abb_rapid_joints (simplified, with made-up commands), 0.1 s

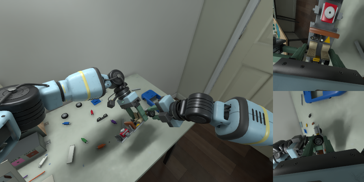R joints 80 44 -71 120 51 -56 115, 497 -70 151, 46 54 -70, -45 -54 -71, 33. L joints 102 13 -99 61 -46 75 -5, 499 -13 110, -46 -54 -71, 47 53 -70, 75. Torso joints 452. Base. Head 0 42. Camera 170 0 574, 74 0 -67, 0 -100 0
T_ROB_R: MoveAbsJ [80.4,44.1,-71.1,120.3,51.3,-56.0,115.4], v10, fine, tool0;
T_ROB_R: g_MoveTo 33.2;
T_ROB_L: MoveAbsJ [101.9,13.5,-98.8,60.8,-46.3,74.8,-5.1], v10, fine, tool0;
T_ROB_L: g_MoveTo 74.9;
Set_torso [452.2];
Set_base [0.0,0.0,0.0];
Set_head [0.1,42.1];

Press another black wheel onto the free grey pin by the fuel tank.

T_ROB_R: MoveAbsJ [79.9,42.8,-71.5,118.8,50.3,-55.5,115.3], v60, fine, tool0;
T_ROB_R: g_MoveTo 0.3;
T_ROB_L: MoveAbsJ [102.0,13.5,-98.6,61.0,-46.1,74.7,-5.0], v20, fine, tool0;
T_ROB_L: g_MoveTo 64.9;
Set_base [0.2,0.0,0.0];
